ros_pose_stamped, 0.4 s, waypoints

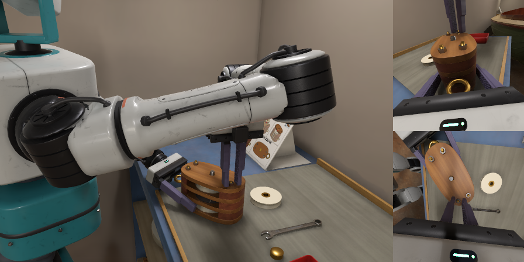R 448 -157 133, 0 0 -100, 92 -40 0, 22. L 438 -59 33, 25 -92 -31, -96 -27 0, 98. Base. Camera -59 -652 552, 58 72 -38, 79 -62 1
right_pose: {position: {x: 0.4483, y: -0.1571, z: 0.1330}, orientation: {x: 0.836, y: 0.549, z: 0.000, w: 0.001}}
right_gripper: {position: 0.0221}
left_pose: {position: {x: 0.4384, y: -0.0594, z: 0.0334}, orientation: {x: 0.644, y: -0.490, z: 0.466, w: 0.356}}
left_gripper: {position: 0.0981}
base: {forward: 0.0000, left: 0.0000, turn_left: 0.000}

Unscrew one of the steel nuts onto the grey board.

right_pose: {position: {x: 0.4484, y: -0.1565, z: 0.1332}, orientation: {x: 0.994, y: 0.112, z: -0.001, w: 0.000}}
left_pose: {position: {x: 0.4381, y: -0.0595, z: 0.0342}, orientation: {x: 0.643, y: -0.491, z: 0.467, w: 0.356}}
left_gripper: {position: 0.0882}
